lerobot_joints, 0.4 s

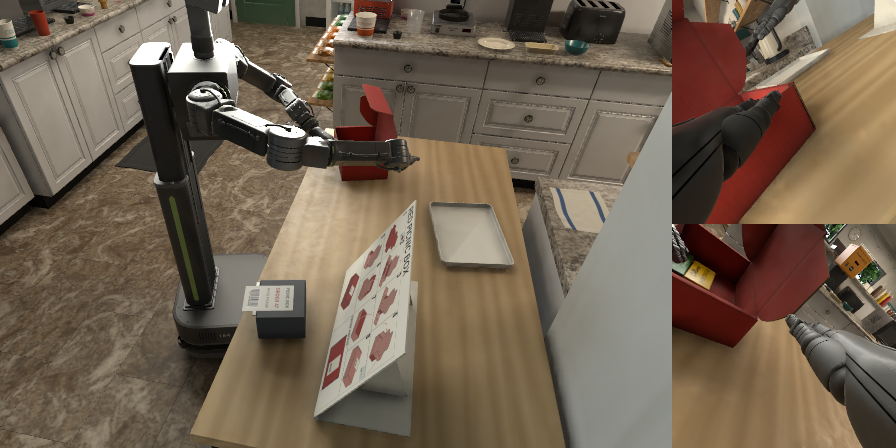R joints 91 50 -102 63 141 -54 -69, 629 -267 990, 9 19 -98, 45 87 21, 25, tips 47 87 62, 23 120 81, 4 129 85, -15 120 85, -33 103 71. L joints 43 37 -72 126 18 -53 61, 426 -33 913, 11 -39 -91, -82 49 -31, 25, tips 47 -87 62, 22 -121 81, 3 -129 85, -15 -121 82, -33 -105 70. Torso joints 734. Base. Camera 310 -1421 1757, 9 77 -63, 100 -9 3
{"right_j1.pos": 90.8, "right_j2.pos": 49.7, "right_j3.pos": -101.7, "right_j4.pos": 63.2, "right_j5.pos": 141.3, "right_j6.pos": -54.0, "right_j7.pos": -68.8, "right_grip.pos": 31, "right_thumb_x.pos": 47.1, "right_thumb_y.pos": 87.2, "right_thumb_z.pos": 62.5, "right_index_x.pos": 22.5, "right_index_y.pos": 120.1, "right_index_z.pos": 81.1, "right_middle_x.pos": 3.6, "right_middle_y.pos": 129.2, "right_middle_z.pos": 85.4, "right_ring_x.pos": -14.7, "right_ring_y.pos": 119.5, "right_ring_z.pos": 84.8, "right_little_x.pos": -33.5, "right_little_y.pos": 103.1, "right_little_z.pos": 71.4, "left_j1.pos": 43.2, "left_j2.pos": 37.5, "left_j3.pos": -72.1, "left_j4.pos": 126.2, "left_j5.pos": 17.8, "left_j6.pos": -53.1, "left_j7.pos": 61.1, "left_grip.pos": 31, "left_thumb_x.pos": 46.5, "left_thumb_y.pos": -87.1, "left_thumb_z.pos": 62.0, "left_index_x.pos": 22.0, "left_index_y.pos": -120.6, "left_index_z.pos": 80.9, "left_middle_x.pos": 3.4, "left_middle_y.pos": -129.0, "left_middle_z.pos": 85.3, "left_ring_x.pos": -14.9, "left_ring_y.pos": -121.3, "left_ring_z.pos": 81.8, "left_little_x.pos": -33.3, "left_little_y.pos": -104.7, "left_little_z.pos": 70.0, "t1.pos": 733.7, "forward.pos": 0.0, "left.pos": 0.0, "turn_left.pos": 0.0}

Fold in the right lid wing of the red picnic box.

{"right_j1.pos": 90.5, "right_j2.pos": 49.7, "right_j3.pos": -100.9, "right_j4.pos": 68.6, "right_j5.pos": 139.6, "right_j6.pos": -53.0, "right_j7.pos": -68.0, "right_grip.pos": 31, "right_thumb_x.pos": 46.8, "right_thumb_y.pos": 88.0, "right_thumb_z.pos": 61.9, "right_index_x.pos": 22.2, "right_index_y.pos": 119.5, "right_index_z.pos": 81.8, "right_middle_x.pos": 3.9, "right_middle_y.pos": 129.0, "right_middle_z.pos": 84.8, "right_ring_x.pos": -15.4, "right_ring_y.pos": 121.9, "right_ring_z.pos": 81.4, "right_little_x.pos": -33.4, "right_little_y.pos": 103.2, "right_little_z.pos": 71.4, "left_j1.pos": 42.0, "left_j2.pos": 37.4, "left_j3.pos": -72.4, "left_j4.pos": 125.0, "left_j5.pos": 16.6, "left_j6.pos": -51.7, "left_j7.pos": 61.0, "left_grip.pos": 31, "left_thumb_x.pos": 47.0, "left_thumb_y.pos": -86.9, "left_thumb_z.pos": 62.1, "left_index_x.pos": 22.9, "left_index_y.pos": -120.9, "left_index_z.pos": 80.7, "left_middle_x.pos": 3.6, "left_middle_y.pos": -128.3, "left_middle_z.pos": 85.9, "left_ring_x.pos": -14.8, "left_ring_y.pos": -121.3, "left_ring_z.pos": 81.7, "left_little_x.pos": -33.6, "left_little_y.pos": -104.2, "left_little_z.pos": 70.9, "t1.pos": 733.3, "forward.pos": 0.0, "left.pos": 0.0, "turn_left.pos": 0.0}
